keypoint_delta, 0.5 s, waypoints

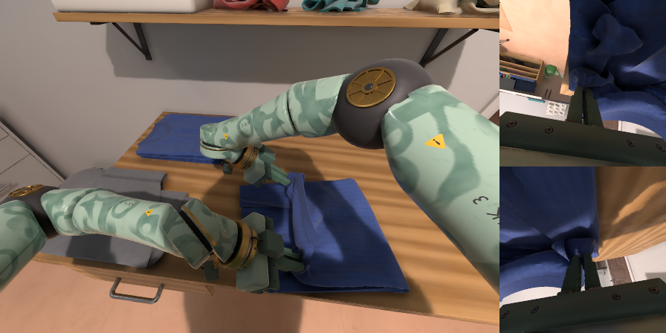R 94 368 324, 79 62 0, 0 0 100, 7. L 87 371 115, 78 62 0, 0 0 100, 4. Base. Head 0 45. Camera 1206, 0 71 71, 100 0 0

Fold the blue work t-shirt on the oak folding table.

R492507500512482496512482504 L491510500514480495514480505 B500500500 E497498
